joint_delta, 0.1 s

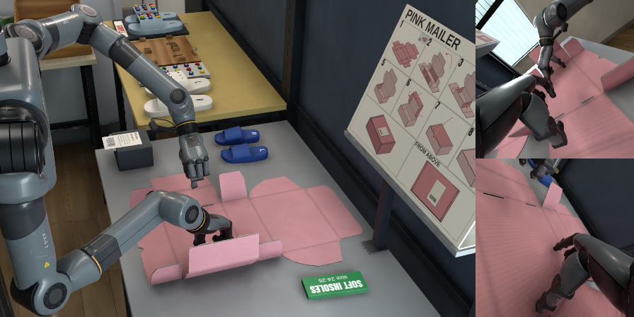R joints -5 13 -35 106 0 -56 2, 475 -73 15, 9 -8 -99, 84 54 3, 73, tips 17 -15 120, 29 103 124, 6 44 75, -13 40 67. L joints 57 69 -84 103 129 -33 -74, 480 152 72, 2 -17 -99, -8 98 -17, 33, tips 17 -12 110, 27 -80 112, 6 -44 75, -13 -40 67. Torso joints 742. Base. Camera 154 -1181 1053, 27 79 -55, 95 -32 1

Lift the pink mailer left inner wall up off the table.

R496499499480495516502485t505508502i499486503m500500500r500500500 L463552532470569434400499t500500499i500500500m500500500r500500500 T498 B500500500
